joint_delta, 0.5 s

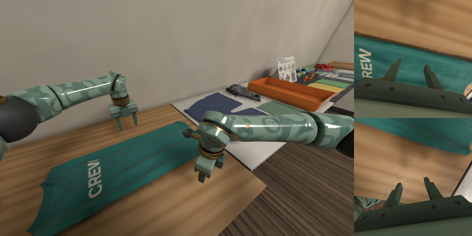R joints 105 31 -94 118 -130 107 -8, 452 -98 83, 10 -3 -99, 87 -49 10, 56. L joints 112 23 -106 52 -107 103 26, 668 234 116, 0 -1 -100, 52 -85 1, 59. Torso joints 224. Base. Head 0 34. Camera 206 0 476, 83 0 -56, 0 -100 0

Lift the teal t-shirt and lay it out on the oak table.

R468339523365493520634503 L478501504501498477512500 B500500500
